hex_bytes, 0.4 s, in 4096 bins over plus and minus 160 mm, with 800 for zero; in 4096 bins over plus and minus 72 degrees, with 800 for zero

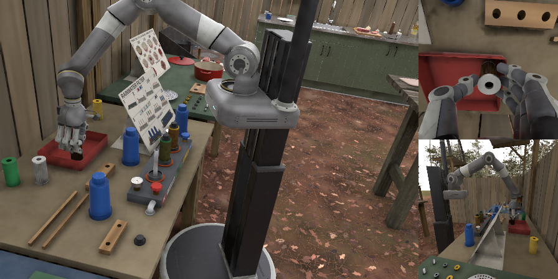R -446 718 1151, 0 100 0, -19 0 -98, 41, tips 0 -32 176, 30 26 177, 0 33 178, -30 25 178. Base. Camera 813, 6 48 87, 99 -12 0

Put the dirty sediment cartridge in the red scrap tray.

7FF7FF7F0800800800B728007AF80F80081B7FF8008818188008117FE800800800
